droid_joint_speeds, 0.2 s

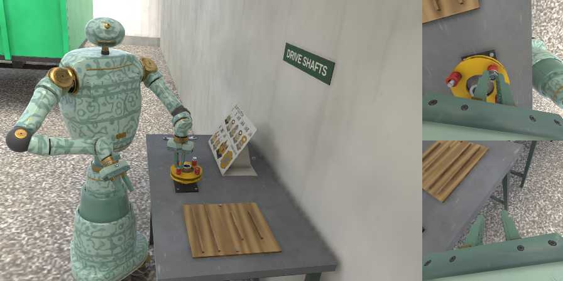R joints 45 55 -78 123 30 -78 -80, 455 -219 112, 71 4 -71, 6 -100 0, 33. L joints 51 11 -51 86 97 -139 -140, 471 70 132, 0 1 -100, -91 -41 0, 16. Torso joints 424. Base. Camera 1398 -995 890, -53 74 -40, 78 61 10

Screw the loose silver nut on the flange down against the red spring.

[-0.01, 0.00, 0.00, 0.01, -0.01, 0.00, 0.01, 0.70, -0.09, -0.05, 0.14, 0.05, -0.01, -0.16, -1.48, 0.88, 0.001, 0.000, 0.000, 0.00]
